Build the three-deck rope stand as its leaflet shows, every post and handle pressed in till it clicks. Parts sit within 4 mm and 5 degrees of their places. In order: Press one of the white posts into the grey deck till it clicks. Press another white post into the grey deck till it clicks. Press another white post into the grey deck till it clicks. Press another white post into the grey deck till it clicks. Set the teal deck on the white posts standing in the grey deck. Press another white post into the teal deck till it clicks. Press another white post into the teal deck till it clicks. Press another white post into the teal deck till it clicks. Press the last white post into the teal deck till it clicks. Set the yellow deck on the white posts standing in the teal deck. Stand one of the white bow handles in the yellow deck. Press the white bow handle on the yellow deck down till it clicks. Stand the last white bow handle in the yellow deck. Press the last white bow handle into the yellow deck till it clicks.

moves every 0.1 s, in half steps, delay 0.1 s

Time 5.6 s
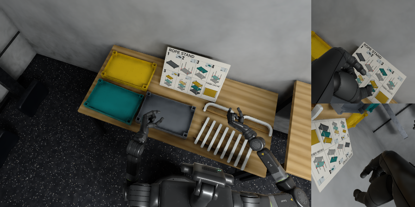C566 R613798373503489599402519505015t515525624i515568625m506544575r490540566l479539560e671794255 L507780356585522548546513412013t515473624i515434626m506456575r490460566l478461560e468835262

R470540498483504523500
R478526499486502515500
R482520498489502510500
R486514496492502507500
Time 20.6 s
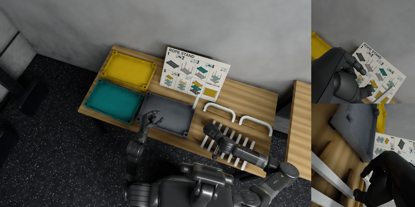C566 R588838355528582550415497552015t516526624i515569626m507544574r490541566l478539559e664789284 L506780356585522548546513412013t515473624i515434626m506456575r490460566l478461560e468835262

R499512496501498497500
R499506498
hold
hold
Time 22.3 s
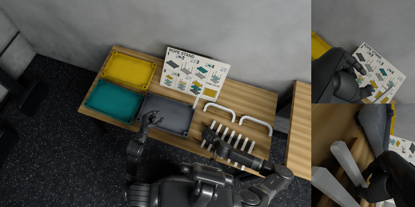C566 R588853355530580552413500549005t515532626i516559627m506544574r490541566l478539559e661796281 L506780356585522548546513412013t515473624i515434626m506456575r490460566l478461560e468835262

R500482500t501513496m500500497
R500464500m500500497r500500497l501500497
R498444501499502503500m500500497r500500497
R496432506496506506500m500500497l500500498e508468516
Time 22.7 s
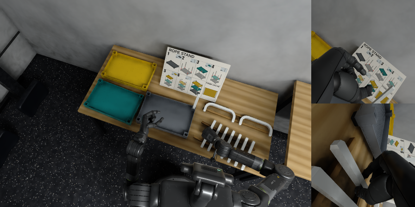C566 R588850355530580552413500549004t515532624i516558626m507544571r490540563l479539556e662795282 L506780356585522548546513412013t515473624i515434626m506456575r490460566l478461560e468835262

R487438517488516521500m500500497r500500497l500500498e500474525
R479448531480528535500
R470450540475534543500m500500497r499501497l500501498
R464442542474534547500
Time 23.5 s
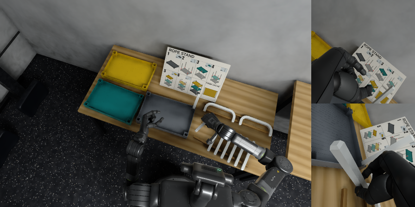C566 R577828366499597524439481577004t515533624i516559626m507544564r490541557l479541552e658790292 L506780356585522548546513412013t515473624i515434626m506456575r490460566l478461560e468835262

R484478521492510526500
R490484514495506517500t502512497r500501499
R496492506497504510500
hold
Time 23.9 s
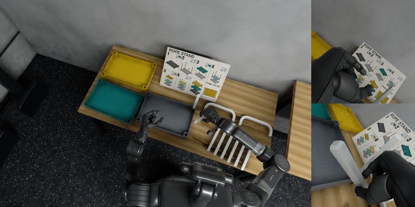C566 R573823371480597517451476583004t515533624i516558626m507545563r490542556l478541551e656791294 L506780356585522548546513412013t515473624i515434626m506456575r490460566l478461560e468835262

hold
hold
hold
B500502499
B500509497
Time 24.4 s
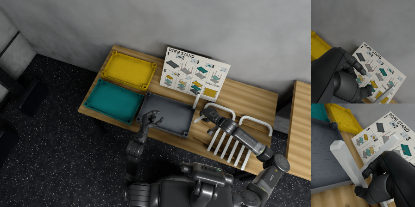C566 R573822372479596516452475584004t515533625i516559626m507545563r490543556l478542551e656791294 L506780356585522548546513412013t515473624i515434626m506456575r490460566l478461560e468835262

B500519493
B500530489
B500540485
B501548482
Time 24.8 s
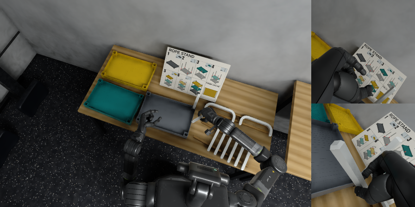C566 R569823371479596517453475585004t515533625i516559626m507545563r490543556l478542551e649791293 L502780357586522546544513411013t515473624i515434626m506456575r490460566l478461560e461835264

L497498499 B501555479
B501560477
B501564476
R499498498 B502568475
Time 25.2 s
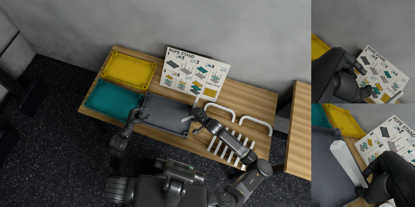C566 R554823372480596518459475588004t515533625i516559626m507545563r490543556l478542551e630791288 L486780361589522541539513409013t515473624i515434626m506456575r490460566l478461560e441835271

B502570474
B501568474
B501567475
B501564476
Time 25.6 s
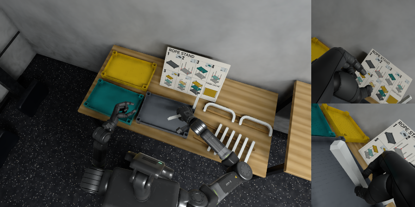C566 R534823373482596519465475590004t515533625i516559626m507545563r490543556l478542551e605791284 L467780368591522534532513406013t515473624i515434626m506456575r490460566l478461560e415835282

B501559478
B501553480
B501546483
B501537486
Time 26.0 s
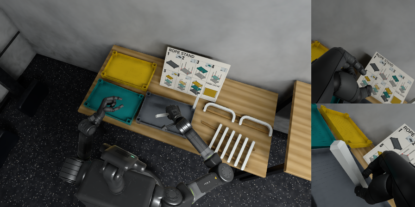C566 R518823376483596521472475593004t515533625i516559626m507545563r490543556l478542551e582791282 L450780375594522528525513404013t515473624i515434626m506456575r490460566l478461560e392835293

R503498497500500500500 B500528489
B500518493
hold
hold
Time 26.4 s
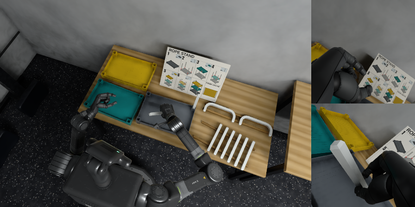C566 R510823378484596521475476594004t515533625i516559626m507545563r490543556l478542551e571791282 L442780380595522525522513403013t515473624i515434626m506456575r490460566l478461560e382835299

hold
hold
hold
hold
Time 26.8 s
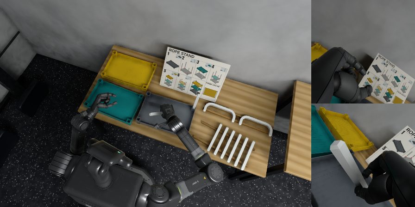C566 R511823378484596521475475594004t515533625i516559626m507545563r490543556l478542551e571791282 L443780379594522525522513403013t515473624i515434626m506456575r490460566l478461560e382835299

hold
hold
R493494511498504507500
R486490526497510516500
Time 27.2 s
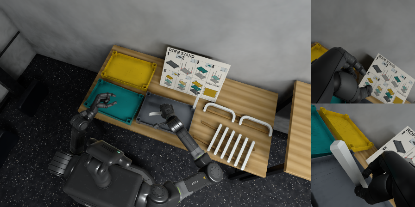C566 R510823378484596521475475594004t515533625i516559626m507545563r490543556l478542551e571791282 L442780380594522525522513403013t515473624i515434626m506456575r490460566l478461560e381835299

R473484550495518527500
R463480568492526537500
R453476589489530546500
R449476601487532553500
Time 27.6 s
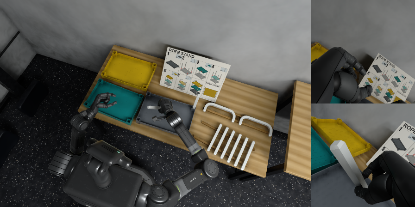C566 R505820387469593520490476597004t515533625i516559626m507545563r490543556l478542551e565794289 L442780380594522525522513403013t515473624i515434626m506456575r490460566l478461560e381835299

R449472607486532556500
R453468608487530558500
R462472596489526553500
R471484580491520548500
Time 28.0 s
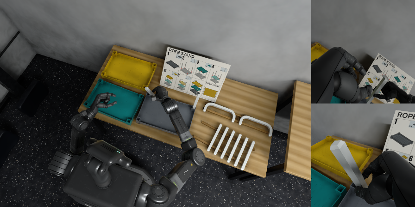C566 R494814409440577521519488598004t515533625i516559626m507545563r490543556l478542551e550798304 L442780380594522525522513403013t515473624i515434626m506456575r490460566l478461560e381835299

R483500553494514532500
R492514531498510518500
R498516511501506508500
R499514503
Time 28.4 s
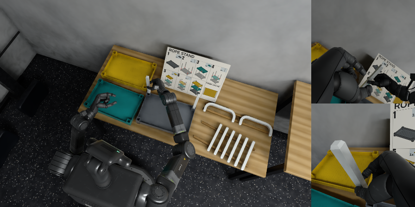C566 R489814422425562524531500595004t515533625i516559626m507545563r490543556l478542551e539798312 L442780380594522525522513403013t515473624i515434626m506456575r490460566l478461560e381835299

hold
hold
hold
R501500497
R499504498
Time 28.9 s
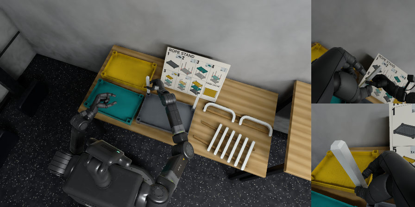C566 R488816422424560525532500595004t515533625i516559626m507545563r490543556l478542551e538799311 L442780380594522525522513403013t515473624i515434626m506456575r490460566l478461560e381835299

R497510499
R496512499500498500500e499496503
R497516499
R501516497
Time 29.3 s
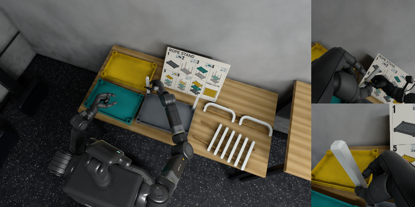C566 R488818422424560525531500595004t515533625i516559626m507545563r490543556l478542551e538800311 L442780380594522525522513403013t515473624i515434626m506456575r490460566l478461560e381835299

R501522497
R499524498
R499522498
R501516497
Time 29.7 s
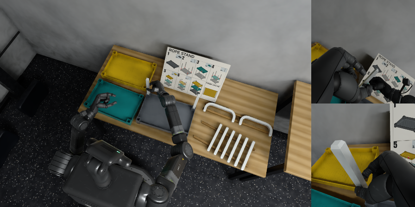C566 R488822422424560525531500595004t515533625i516559626m507545563r490543556l478542551e537801311 L442780380594522525522513403013t515473624i515434626m506456575r490460566l478461560e381835299

hold
R499500498
hold
hold
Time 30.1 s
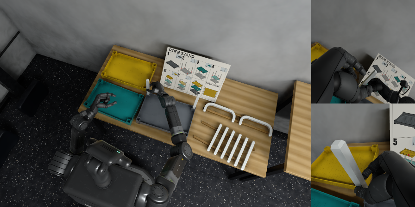C566 R488825422424560525531500595004t515533625i516558626m507545563r490543556l478542551e536801311 L442780380594522525522513403013t515473624i515434626m506456575r490460566l478461560e381835299

hold
R504516494496500499500t502522491i504479491m500499501r500500501l500500501
R505534490493502498500t504534483i507468482
R505548485492502496500t503539479i505462477
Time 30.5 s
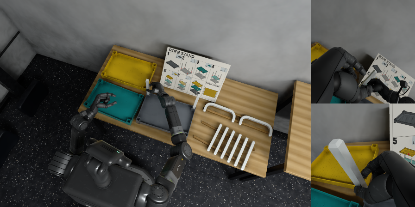C566 R488826422424560524531501595003t518533624i521558626m507545563r490542557l478542551e536801311 L442780379594522525522513403013t515473624i515434626m506456575r490460566l478461560e381835299

R507560485490500495500i503462476r500501499l501500500
R509564484t502537480m500501499
R508556487l500500499
R503532497495500498500
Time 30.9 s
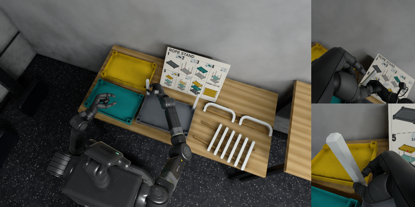C566 R488828421424561524531501595000t524538622i517562626m507545563r490543556l478542551e536802310 L442780379594522525522513403013t515473624i515434626m506456575r490460566l478461560e381835298

R499510504497500499500
R499506504497500499500
hold
hold
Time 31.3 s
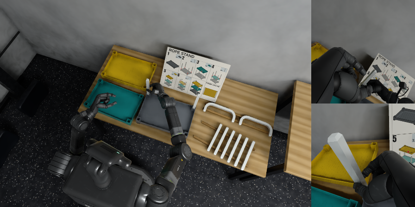C566 R488827422424560524531501595001t522538622i516562626m507545563r490543556l478542551e536802310 L442780379594522525522513403013t515473624i515434626m506456575r490460566l478461560e381835299

hold
hold
R501504502499500498500t499518493i503477491
R499500504502500499500t501500500i500499500
R499500504t501500500i501501500
